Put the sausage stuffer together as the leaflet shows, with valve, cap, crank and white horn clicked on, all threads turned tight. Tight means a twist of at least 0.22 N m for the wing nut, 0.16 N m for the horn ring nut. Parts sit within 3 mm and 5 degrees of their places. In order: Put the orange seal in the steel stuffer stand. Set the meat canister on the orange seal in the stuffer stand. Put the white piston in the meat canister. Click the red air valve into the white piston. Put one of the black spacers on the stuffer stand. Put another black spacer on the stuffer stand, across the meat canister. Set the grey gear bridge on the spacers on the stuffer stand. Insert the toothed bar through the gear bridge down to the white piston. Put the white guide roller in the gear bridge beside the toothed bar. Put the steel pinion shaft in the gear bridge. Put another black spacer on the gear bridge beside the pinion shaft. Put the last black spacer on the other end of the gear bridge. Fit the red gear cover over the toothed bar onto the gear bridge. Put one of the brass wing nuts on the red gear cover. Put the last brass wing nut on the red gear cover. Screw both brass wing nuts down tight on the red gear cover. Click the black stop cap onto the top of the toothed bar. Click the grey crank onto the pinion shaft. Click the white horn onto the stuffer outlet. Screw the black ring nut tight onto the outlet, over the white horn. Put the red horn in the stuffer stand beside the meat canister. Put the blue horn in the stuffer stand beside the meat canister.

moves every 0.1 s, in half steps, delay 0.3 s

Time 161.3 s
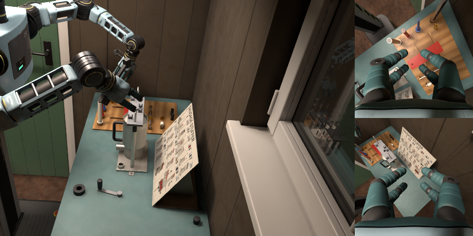C535 R481639462543571556580500439029t519478631i519522631m481522631r481477631e392632407 L451710623468594510545505589025t519521631i519480631m481480631r481520631e402631641

L424538635510454518500
L433528617507466515500
L447520591506478511500
L468510555
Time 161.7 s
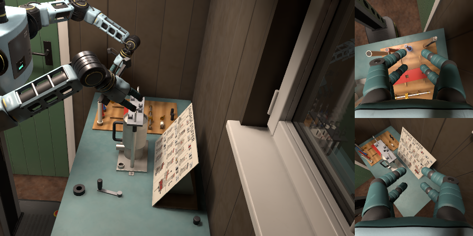C535 R481639462543571556579500439029t519478631i519522631m481522631r481477631e392632407 L438718645456590503512503599028t519522631i519478631m481479631r481522631e394635647

L485504527
hold
hold
hold
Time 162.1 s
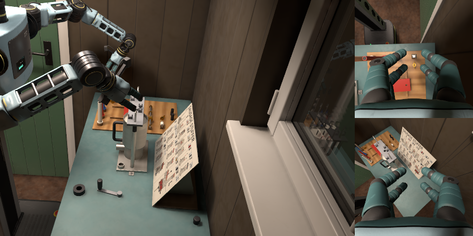C535 R481638462543571556579500439029t519478631i519522631m481522631r481477631e392632407 L430721660450587499499501600028t519522631i519478631m481479631r481522631e390638649

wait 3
L499500496
hold
hold
L497498497
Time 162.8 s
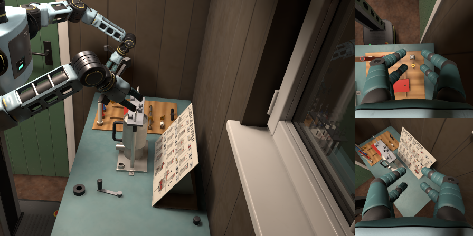C535 R481639462543571556579500439029t519478631i519522631m481522631r481477631e392632407 L430721660450586499499500600028t519522631i519478631m481479631r481522631e390638649

hold
hold
hold
L486516497500496500500
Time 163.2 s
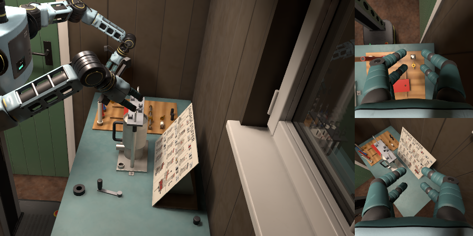C535 R481639462543571556579500439029t519478631i519522631m481522631r481477631e392632407 L430721660450587499499500600028t519522631i519478631m481479631r481522631e390638649

L476534496499494499500
L469544495499492499500
L470542496
L475536497
L479530499
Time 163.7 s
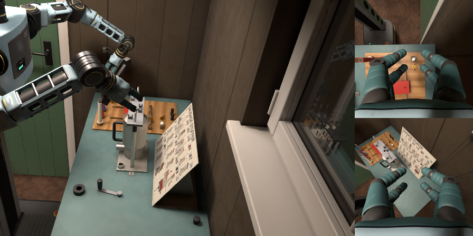C535 R481639462543571556579500439029t519478631i519522631m481522631r481477631e392632407 L428725659450587498497500600028t519522631i519478631m481479631r481522631e389639649

L484520499
hold
hold
hold
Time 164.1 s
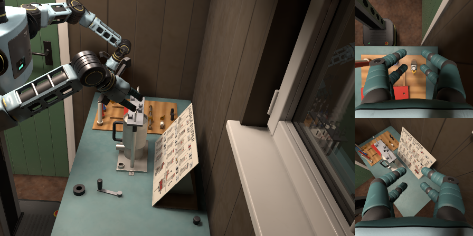C535 R481638462543571556579500439029t519478631i519522631m481522631r481477631e392632407 L424731659450587497495501600028t519522631i519478631m481479631r481522631e388641650

hold
Lt500495500i500505500m500505500r500495500
L499500499
Lt500495500i500505500m500505500r500494500
Lt500495500i500505500m500505500r500494500
L497500500t500495500i500505500m500505500r500495500
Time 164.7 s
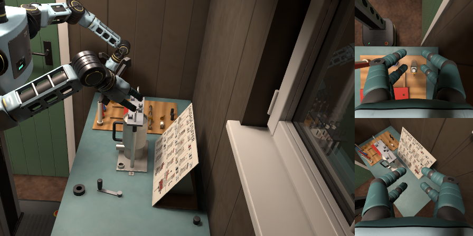C535 R481639462543571556579500439029t519478631i519522631m481522631r481477631e392632407 L423732659450587497495501600026t519521631i519479631m481479631r481521631e388641650

Lt500495500i500505500m500505500r500494500
Lt500495500i500505500m500505500r500494500
Lt500495500i500505500m500500499r500499500
Lt500495500i500505500m500500499r500500499
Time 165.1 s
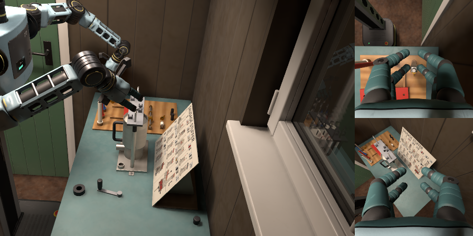C535 R481639462543571556579500439029t519478631i519522631m481522631r481477631e392632407 L423732659450587497495501600013t519514631i519485631m481485631r481515631e388641650

Lt500495500i500505500
Lt500496500i500505500
Lt500497498i500506497m500507497r500491497
Lt500487493i500520488m500522490r500476489
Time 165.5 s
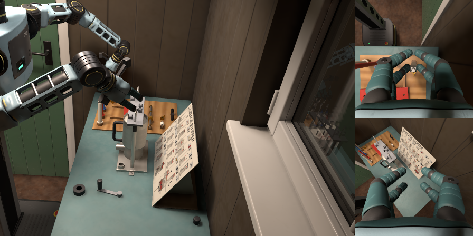C535 R481639462543571556579500439029t519478631i519522631m481522631r481477631e392632407 L423732659450587497495501600002t519508631i519490631m481485631r481514632e388641650

Lt500492495i500513492m500515494r500483493
Lt500499499i500502498m500505498r500495498
Li500501499m500505499
Lt500500499
